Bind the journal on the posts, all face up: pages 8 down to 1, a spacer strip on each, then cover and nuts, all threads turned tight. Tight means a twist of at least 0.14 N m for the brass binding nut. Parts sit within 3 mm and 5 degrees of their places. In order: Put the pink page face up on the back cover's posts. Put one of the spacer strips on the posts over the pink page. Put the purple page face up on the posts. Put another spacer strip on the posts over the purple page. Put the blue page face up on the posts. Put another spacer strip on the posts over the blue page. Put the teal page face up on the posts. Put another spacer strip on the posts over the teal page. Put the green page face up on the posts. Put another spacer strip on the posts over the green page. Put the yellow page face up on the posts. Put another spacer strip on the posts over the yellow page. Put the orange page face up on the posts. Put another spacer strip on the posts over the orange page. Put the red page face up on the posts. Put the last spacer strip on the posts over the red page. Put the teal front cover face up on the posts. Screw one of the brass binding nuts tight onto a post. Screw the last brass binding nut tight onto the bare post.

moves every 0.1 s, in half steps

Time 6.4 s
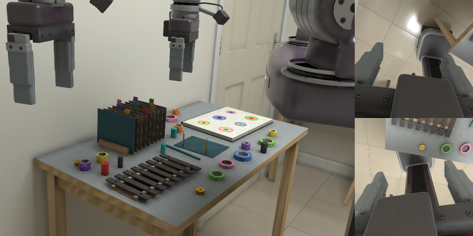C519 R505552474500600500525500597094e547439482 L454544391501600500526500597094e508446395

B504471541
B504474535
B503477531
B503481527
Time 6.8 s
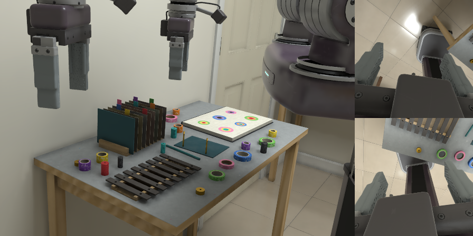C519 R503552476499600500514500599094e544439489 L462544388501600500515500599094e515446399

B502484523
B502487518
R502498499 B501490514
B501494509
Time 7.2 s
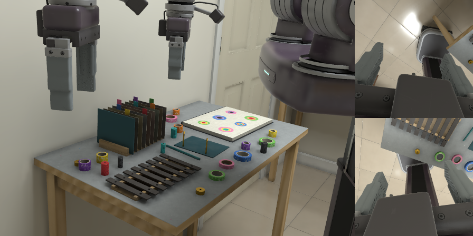C519 R502552477499600500509500600094e542439493 L465544387501600500510500599094e519446401

B500497505
hold
hold
hold
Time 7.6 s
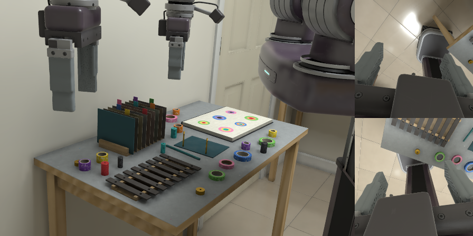C519 R502552477499600500509500600094e541439493 L466544386501600500510500600094e519446401

hold
hold
R498500514500502500460
R493504528500506500460
R482512551498510501460
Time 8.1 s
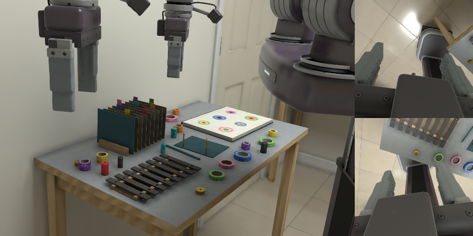C519 R501552479500600500511500599055e541439494 L466544386501600500510500600094e519446401

R470520574498512501460
R461530596498512501467
R458538608500514500500
R456542613501516502500
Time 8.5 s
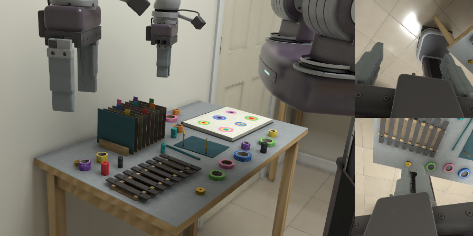C519 R493559498500600498520502598011e532444503 L466544386501600500510500600094e519446401

R457546615501514502500
R458548613501514502500
R458548613501516502500
R456550613501516502500
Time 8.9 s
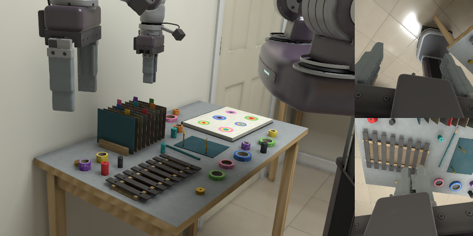C519 R483569523500600497532503595011e521454518 L466544386500600500510500600094e520446401

R457552611501516502500
R461556609501518502500
R463556604502520504500
R467554590502520504500
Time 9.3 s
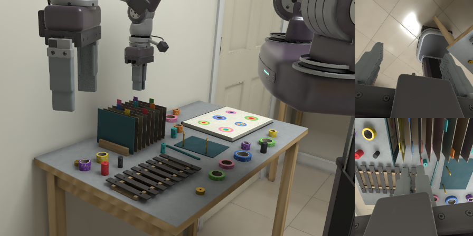C519 R474581546499600496544504590011e514469533 L465544387501600500510500600094e520445401

R475550574501518502500
R485540547501514502500
R490526527501510502500
R496512511
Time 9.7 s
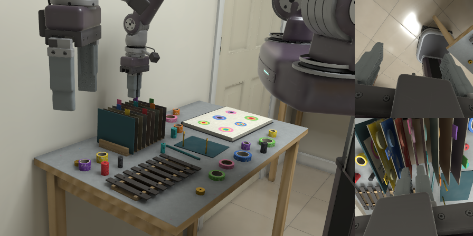C519 R470591557499600496553504584011e511480540 L466544387501600500510500600094e520445401

hold
hold
hold
hold
hold
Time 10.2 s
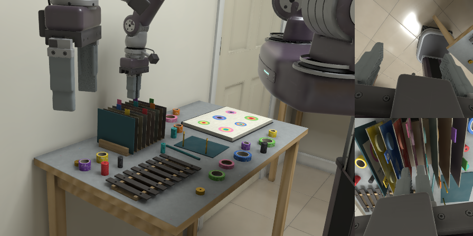C519 R470591558498600496554504584011e511481540 L466544387501600500510500600094e520445401

R504496498
hold
hold
hold
R503506501503502501500
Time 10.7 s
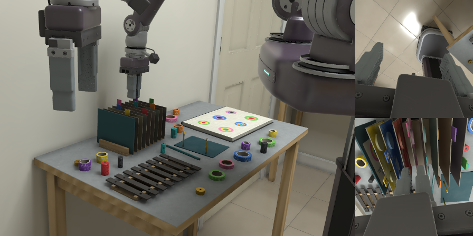C519 R470591557498600496554504584011e511480540 L466544387501600500510500600094e520445401

R504516500
R504524498
R504532498
R504538498
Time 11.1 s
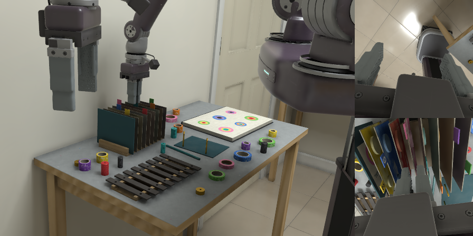C519 R470596557498600497554503584011e510484541 L466544387501600500510500600094e520445401

R502538499
R501534497502502499500
R500528496504502498500
R500518496504500498500
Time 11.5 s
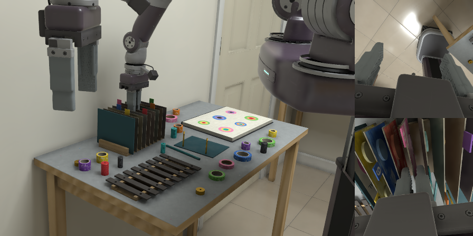C519 R470604557499600498555502583011e509491540 L466544387501600500510500600094e520445401

R499508498504498498500
R501502497504500498500
hold
hold
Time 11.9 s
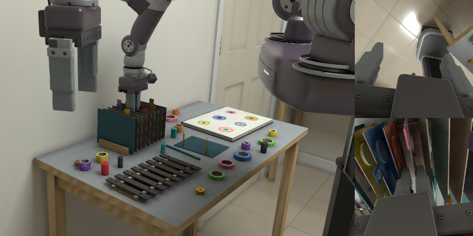C519 R470606556500600501555499583011e508492539 L466544387501600500510500600094e520445401

R503498501501500502489
hold
hold
hold
R502496499
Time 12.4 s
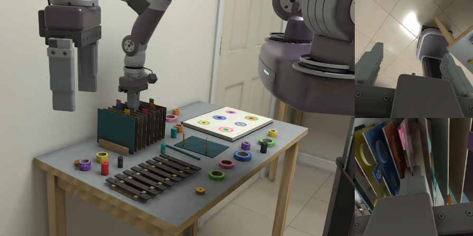C519 R470606557500600501555500583001e508492539 L466544387501600500510500600094e520445401

R502492499
R502484499
R502478499
R503474501
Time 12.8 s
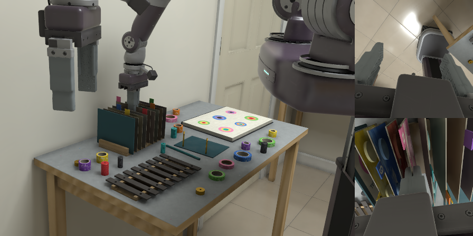C519 R470602556499600501555499583001e508490539 L466544387501600500510500600094e520445401

R503476501
R502480499
R500488500
hold
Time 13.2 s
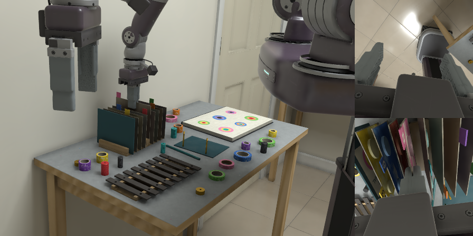C519 R470599557500600501555499583001e509487539 L466544387501600500510500600094e520445401

hold
hold
R505474497
R509446496
R511416495501498502500
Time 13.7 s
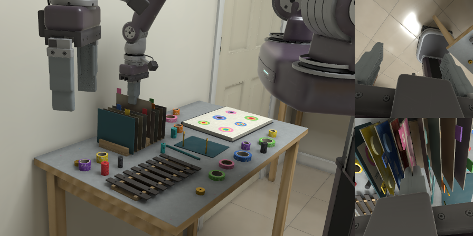C519 R470594556499600501555499583001e510482538 L465544387501600500510500600094e520445401

R512396497503494507500
R509382500508490518500
R505380506513486527500
R503388512519482531500
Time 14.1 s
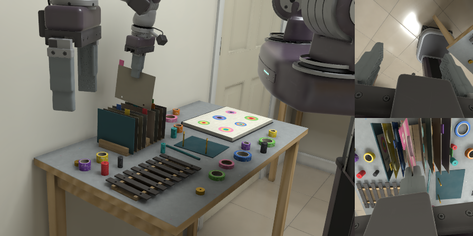C519 R472570556486599507549501587001e521460534 L466544387501600500510500600094e520445401

R502396519523480535500
R505408524527478538500
R509418529530478535500
R517432532532478527500
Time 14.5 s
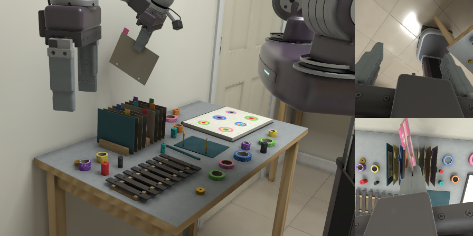C519 R472549561458588521535494594001e536445529 L466544386501600500510500600094e519446401

R524442533534476521500
R532458527535474514500
R537470522533470509500
R541484516529466502500e526486508 Le500502500
